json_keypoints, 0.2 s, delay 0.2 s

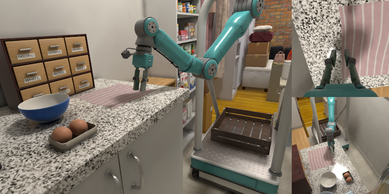R 985 -276 956, 26 -5 -96, -10 -99 2, 24. Camera 1557 167 1165, -76 -55 -33, -57 82 -7
{"arm": {"points": [953.6, -270.5, 1071.4, 986.9, -254.1, 955.2, 982.4, -298.2, 956.1]}}

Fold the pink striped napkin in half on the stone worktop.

{"arm": {"points": [971.9, -281.4, 1042.6, 995.3, -262.4, 924.3, 990.9, -306.6, 924.7]}}
